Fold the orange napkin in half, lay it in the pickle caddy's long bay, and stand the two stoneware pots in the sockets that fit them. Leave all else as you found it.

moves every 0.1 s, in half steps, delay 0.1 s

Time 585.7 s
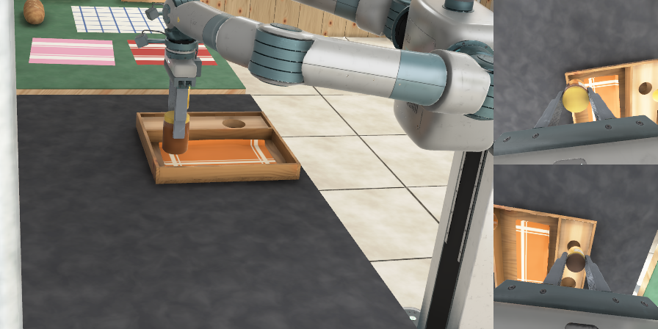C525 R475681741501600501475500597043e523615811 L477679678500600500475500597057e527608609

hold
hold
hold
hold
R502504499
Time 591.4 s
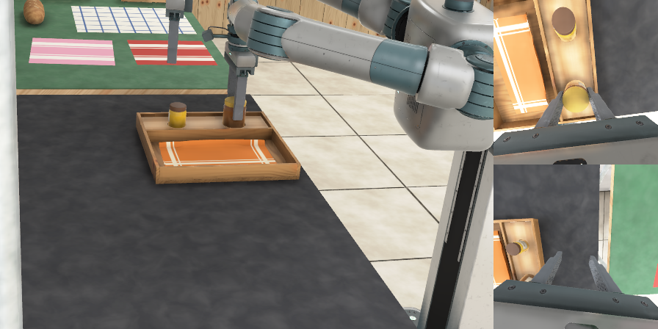C525 R466673789500600500494500600069e540615831 L511694749500600500475500597057e527615666

R502498499500500500500
hold
hold
hold
L502502499500500500519
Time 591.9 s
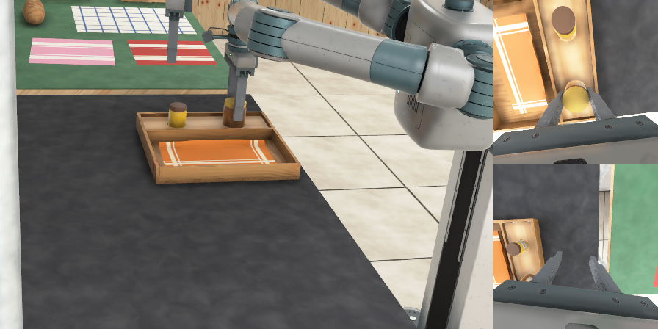C525 R466673789500600500494500600069e540613831 L511694749500600500475500597057e527615666

hold
hold
hold
L503500497
L503488497
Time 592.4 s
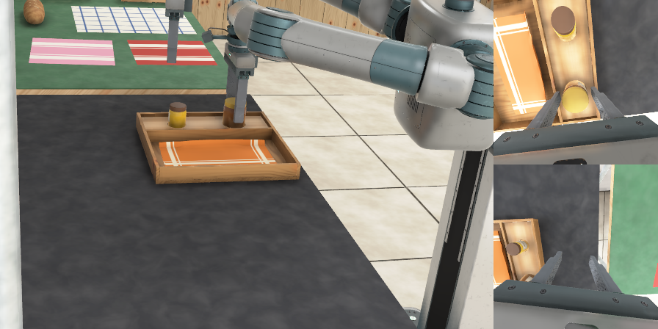C525 R466673789500600500494500600069e540613831 L510695749500600500475500597076e527616666

L503474497
L503446497
L503422492
L509410477
L515412459e499440459
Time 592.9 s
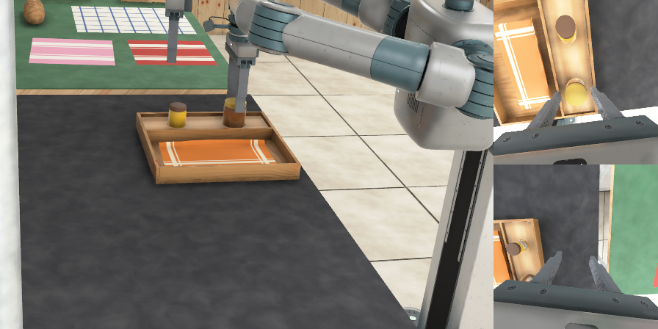C525 R466673789500600500494500600069e540613831 L511686748500600500475500597076e527612665

L519424433
R503500497 L525434415
L526448410
L525460415
L521472435
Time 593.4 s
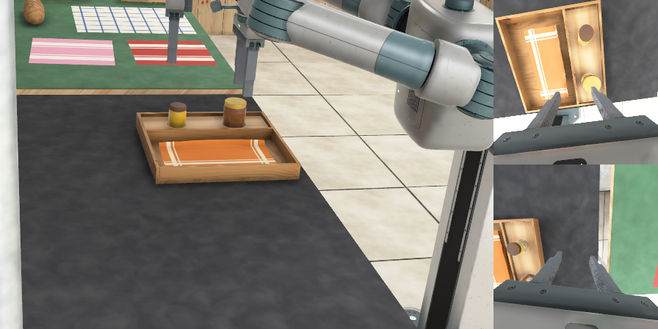C525 R466673789500600500494500600069e540613831 L515671735500600500475500597076e526601652

L515482456
L509490477
hold
L503500495
hold
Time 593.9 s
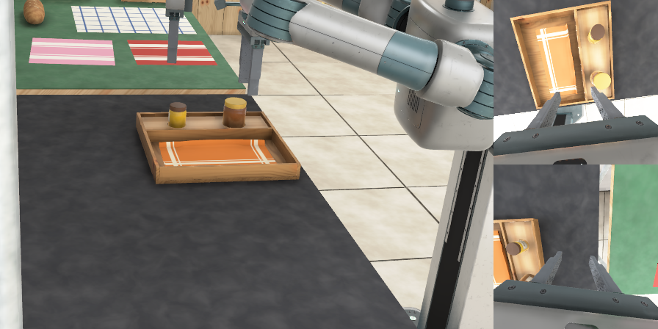C525 R466673789500600500494500600069e540614831 L517668728500600500475500597076e526598643

hold
hold
hold
hold
hold
